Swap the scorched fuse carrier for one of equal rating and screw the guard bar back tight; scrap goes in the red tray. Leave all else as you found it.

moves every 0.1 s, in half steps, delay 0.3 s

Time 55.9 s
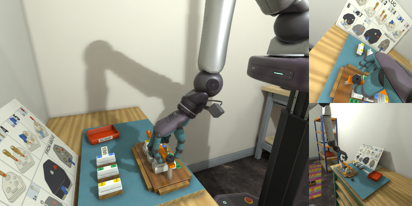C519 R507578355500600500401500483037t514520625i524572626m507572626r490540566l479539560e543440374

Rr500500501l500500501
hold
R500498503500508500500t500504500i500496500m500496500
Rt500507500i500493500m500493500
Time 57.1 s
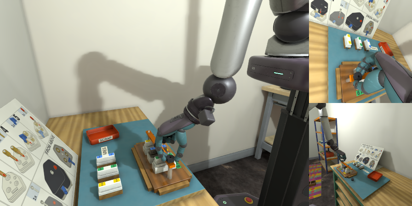C519 R509579356500600500404500527021t515528625i524565625m507563626r489540566l478539559e553441356

R503500503500446500500t501507498i499496499r500500497e441498600
R501498504500418500500t501508498m500496499r500500497l501500498e419500655
R500496503499398501500t501508498i499495499m500495499l500500498
R501496501497386500500t500510497i499494498r500500497l500500498e436510686
R501498501496378501500t499511497i499493498m500495498l500500498
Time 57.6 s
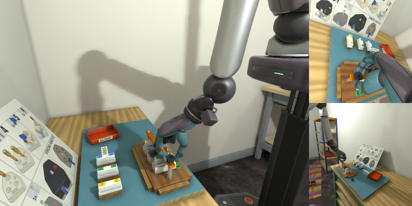C519 R509579356501600501401500512019t516531624i524565625m506564625r490540562l479539556e546440366

R503498500497374500500r500500497l500501498
R504498501497372500500l500501498
R506498503497376500500
R503500506499380501500t504512497i499496499r499501499l500501499e508646780
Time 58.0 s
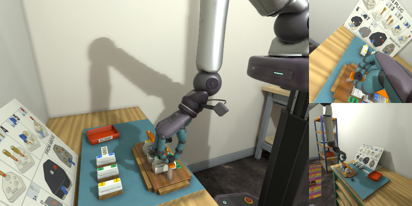C519 R509579355501600501411501454018t515530624i524564625m506563625r491540559l479539554e537442394

R499498507500384503500
R494496508499380504500t508512497m500494498l500501499
R494494508497374503500i500496499r500501499l500501499
R496496507497364500500
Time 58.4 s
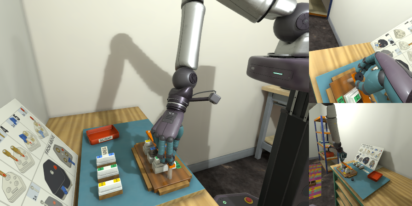C519 R510579355502600500452501412018t511530624i523562625m506564625r490540558l479540552e535451422

R499496504497356497500t502511496i499494498r500502499
R501498501499350496500t500510497
R503498500500348497500
R503498500500348497500e442526364
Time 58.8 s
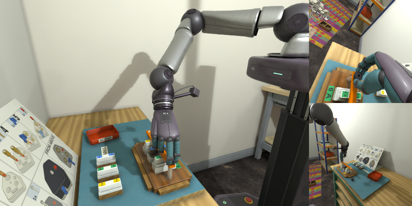C519 R508579356499600501526502403018t517532624i524565626m506564625r490541556l478542551e538487446

R503498500501348499500
R501496499501346499500
R503496500501346499500e469490368
R503496500501346499500
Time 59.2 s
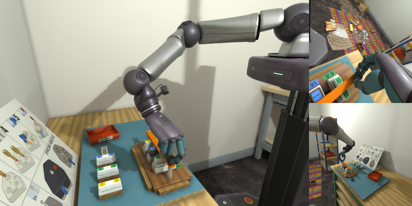C519 R508579356499600500582501443018t516532624i524565625m506564625r490543556l478542551e532492434

R503496500501356499500
R503496500501394499500
R501496501501438499500
R501498501
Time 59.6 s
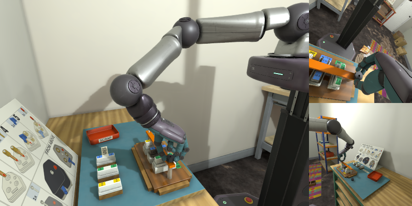C519 R508579355499600500598501522018t515531624i524564625m506564625r490543556l478542551e526491413

hold
Rt500510497
hold
R501498501
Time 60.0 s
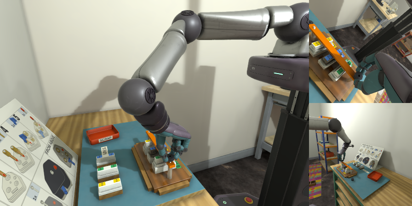C519 R508579355500600500577500563018t516531624i524564625m506564625r490543556l478542551e525488405

R501494501
R501490501e500502503
hold
hold
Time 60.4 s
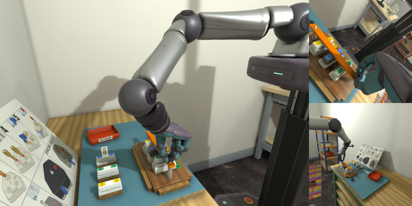C519 R508579355500600500577500564018t515531624i524564625m506563625r490543556l478542551e525488404

hold
hold
R503490503500536500500
R501482510500574500500
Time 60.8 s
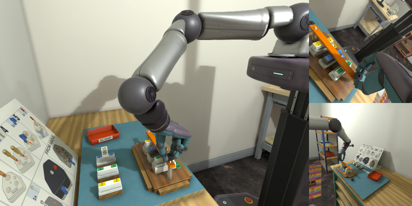C519 R508578355500600500577500564018t515531624i524564625m506563625r490543556l478542551e525488405

R492476538499606501500e510504591
R485478571500620500500e522506629
R478484600500624500500e536506655
R475492617500624500500e550504663
R473496621500626500500e564500663
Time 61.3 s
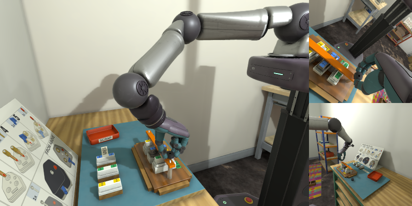C519 R508576356500600500592500539018t515531624i524564625m506563625r490543556l478542551e526488410

R473498621500626500500e577496659
R475496620499628499500e591496654
R475498620497628500500
R475496620499628501500
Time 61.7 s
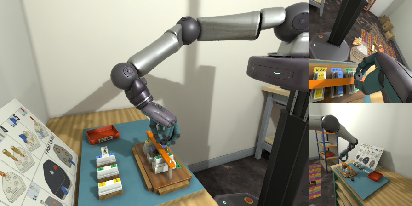C519 R504574375500600501594501466018t515531624i524564625m506563625r490543556l478542551e535488441

R475500617500628500500e613484622
R475502617500628500500t499510497
R475504614500630500500
R475514611500630500500
